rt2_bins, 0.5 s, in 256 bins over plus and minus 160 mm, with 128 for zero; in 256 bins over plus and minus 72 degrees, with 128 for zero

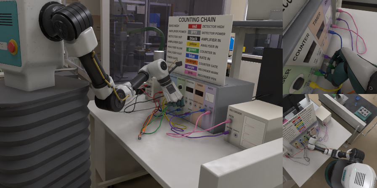R 558 -337 893, 63 6 -77, -43 -80 -42, 2, tips 19 33 107, 19 57 108, 6 45 63, -10 43 56, -22 42 51. Base. Camera -536 -775 1266, 82 50 -27, 52 -85 3

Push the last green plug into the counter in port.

0 143 121 124 129 130 134 255 128 129 127 128 128 128 128 128 128 128 128 128 128 128 128 128 128 128
